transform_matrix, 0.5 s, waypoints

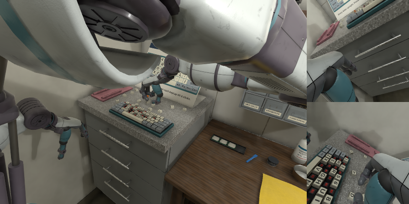R 581 -41 916, 0 -1 -100, 38 92 -1, 9, tips 24 37 133, 26 79 136, 9 54 92. L 293 199 783, 2 2 -100, -100 1 -2, 119, tips 22 14 152, 30 -130 154, 6 -130 154. Base. Camera -162 -305 1332, 84 28 -47, 35 -93 7
right matrix: -0.925 0.380 -0.004 0.581 0.380 0.925 -0.008 -0.041 0.001 -0.009 -1.000 0.916; gripper: 0.009; thumb: 0.024 0.037 0.133; index: 0.026 0.079 0.136; middle: 0.009 0.054 0.092
left matrix: -0.014 -1.000 0.018 0.293 -1.000 0.015 0.021 0.199 -0.021 -0.018 -1.000 0.783; gripper: 0.119; thumb: 0.022 0.014 0.152; index: 0.030 -0.130 0.154; middle: 0.006 -0.130 0.154
base: 0.000 0.000 0.000

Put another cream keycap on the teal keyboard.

right matrix: -0.924 0.383 0.002 0.583 0.383 0.924 -0.009 -0.042 -0.005 -0.007 -1.000 0.897; gripper: 0.010; thumb: 0.024 0.036 0.133
left matrix: -0.012 -1.000 0.014 0.292 -1.000 0.012 0.010 0.200 -0.010 -0.013 -1.000 0.782; thumb: 0.021 0.014 0.152
